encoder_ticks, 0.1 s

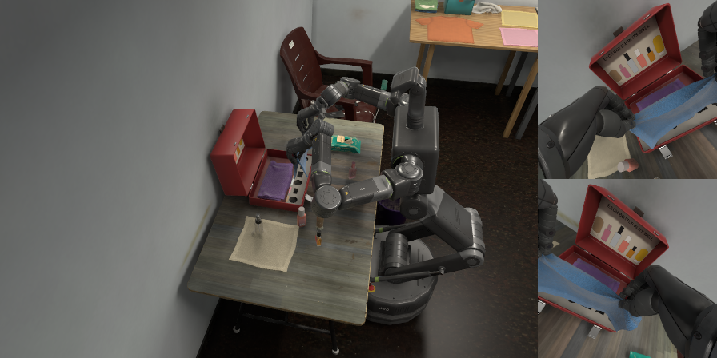R joints 89 33 -60 117 58 -103 72, 487 -87 995, 0 9 -100, 100 -1 0, 1, tips 16 36 126, 22 52 126, 3 52 126, -12 47 122, -28 49 109. L joints 96 36 -69 116 63 -95 75, 489 89 996, 0 -9 -100, -100 1 0, 0, tips 16 -38 125, 21 -50 126, 3 -50 126, -12 -47 122, -28 -49 109. Torso joints 213. Base. Camera 224 1454 2257, 20 -68 -71, -97 -24 -4
3056,2422,1364,3376,2706,878,2873,1,16,36,126,22,52,126,3,52,126,-12,47,122,-28,49,109,3146,2462,1258,3373,2762,963,2903,0,16,-38,125,21,-50,126,3,-50,126,-12,-47,122,-28,-49,109,213,0,0,2048

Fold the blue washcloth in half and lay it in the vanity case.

3056,2421,1364,3376,2706,878,2872,0,22,85,98,18,24,112,5,37,118,-12,47,122,-28,49,109,3146,2462,1258,3373,2762,963,2903,0,21,-83,98,18,-24,112,5,-37,119,-12,-47,122,-28,-49,109,213,0,0,2048
